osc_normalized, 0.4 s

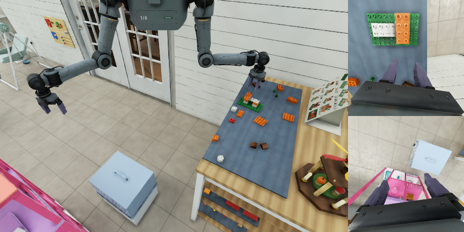R 415 -602 1007, 0 0 -100, 0 100 0, 94. L 39 649 966, 1 0 -100, -71 -70 0, 44. Base. Camera 1125 180 1698, -71 -7 -70, -8 100 -2

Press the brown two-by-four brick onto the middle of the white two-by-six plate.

[0.000, 0.000, 0.000, 0.000, 0.000, 0.000, -1.00, -0.514, 0.290, -0.079, -0.002, 0.000, -0.292, -0.71, 0.000, 0.000, 0.000]
